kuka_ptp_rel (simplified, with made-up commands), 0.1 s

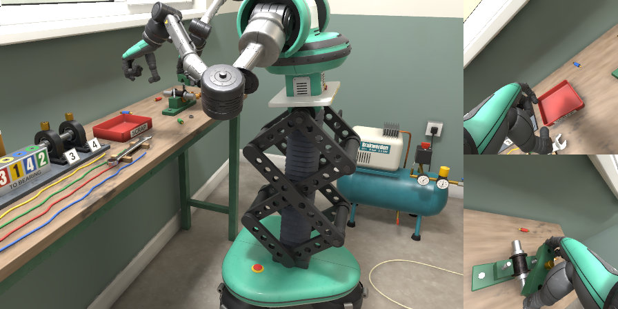R joints 121 14 -116 114 -103 91 -42, 438 -32 915, 1 -2 -100, 75 -66 2, 96, tips 15 -8 123, 21 113 119, 5 111 124, -12 102 123, -29 104 103. L joints 9 63 10 138 54 -88 38, 422 288 971, 1 1 -100, -100 0 -1, 31, tips 16 -15 107, 16 -78 108, 6 -44 75, -10 -40 66, -22 -39 60. Torso joints 230. Base. Camera -219 1233 1227, 32 -86 -40, -94 -35 1

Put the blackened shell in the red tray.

R: PTP_REL {A1 0.41, A2 0.28, A3 0.40, A4 0.08, A5 0.42, A6 0.27, A7 -0.41}
R: GRIP(90.3)
R: SET_middle({middle_x -0.8, middle_y -1.0, middle_z 0.1})
R: SET_ring({ring_x 0.1, ring_y 1.2, ring_z -0.3})
L: PTP_REL {A1 0.13, A2 0.04, A3 -0.14, A4 -0.02, A5 -0.01, A6 0.00, A7 0.05}
